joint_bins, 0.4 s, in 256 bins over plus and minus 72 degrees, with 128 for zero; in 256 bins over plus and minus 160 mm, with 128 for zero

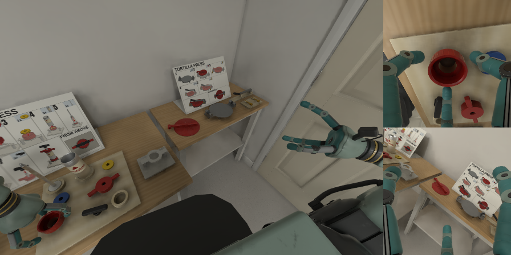R joints 1 127 -81 121 27 99 72, 277 -439 270, 79 60 -7, 60 -80 -4, 142, tips 0 -82 147, 71 41 147, -71 41 147. L joints 69 74 -82 122 -132 100 54, 371 371 40, 0 0 -100, 81 59 0, 79, tips 0 47 147, 41 -24 146, -41 -24 146. Torso joints 345. Base. Camera 100 -29 576, 68 -25 -69, -35 -94 0

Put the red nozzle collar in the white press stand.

128 128 128 128 128 128 128 255 128 128 128 128 128 128 128 128 128 128 128 128 128 128 128 128 94 128 119 127 118 134 127 138 134 127 128 128 128 128
